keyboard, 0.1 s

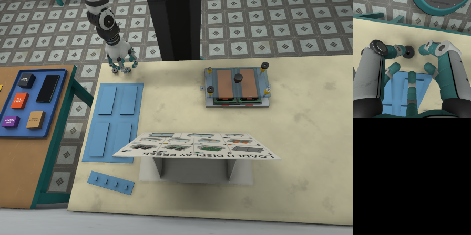R -301 687 574, 1 100 0, 67 -1 -74, 50, tips 0 -33 147, 31 -10 146, 20 27 146, -20 27 147, -31 -10 147. Base. Camera 739, -9 92 39, 100 10 0

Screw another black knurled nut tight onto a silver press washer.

> a3 f3 w1
